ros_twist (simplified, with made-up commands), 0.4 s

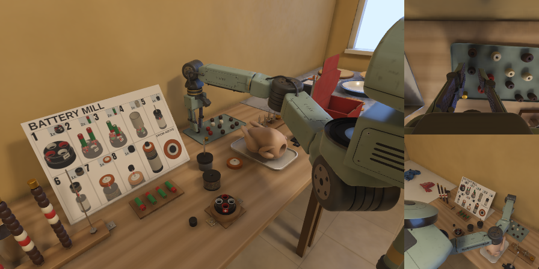R 857 -126 41, 0 0 -100, 1 -100 0, 28. Base. Camera 153 421 510, 67 -55 -50, -65 -75 -5

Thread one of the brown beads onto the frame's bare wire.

twist: {linear: {x: -0.001, y: 0.002, z: -0.032}, angular: {x: 0.00, y: 0.00, z: 0.00}}
gripper: {position: 0.028}
cmd_vel: {linear: {x: 0.000, y: 0.000}, angular: {z: 0.000}}
